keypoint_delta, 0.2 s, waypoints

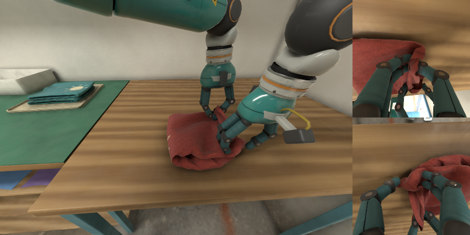R 151 220 194, -8 99 10, -99 -7 -8, 46, tips 0 -32 146, 12 30 147, -12 31 146. L 122 202 303, 14 99 -4, 99 -13 7, 0, tips 0 10 146, 12 -6 147, -12 -5 147. Base. Head 0 36. Camera 255, 0 58 81, 100 0 0

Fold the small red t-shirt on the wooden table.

R503500500494500500502500500t500501500i500501500m500500500 L500500499499500501499500501t500471483i500524487m500521488 B500500500 E500500
